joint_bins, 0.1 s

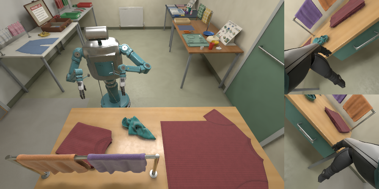R joints 23 33 -20 143 19 -105 39, 421 -215 856, 0 0 -100, 100 0 0, 96, tips 15 -12 123, 21 106 124, 4 106 125. L joints 60 46 -54 134 36 -98 66, 467 178 890, 0 0 -100, -100 0 0, 96, tips 15 12 123, 21 -106 124, 4 -106 125. Torso joints 233. Base. Camera 1419 237 1793, -69 10 -72, 14 99 -1

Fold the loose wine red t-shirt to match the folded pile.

129 128 127 128 128 127 128 255 128 128 128 128 128 128 128 128 128 128 129 128 128 128 129 128 255 128 128 128 128 128 128 128 128 128 128 134 142 128
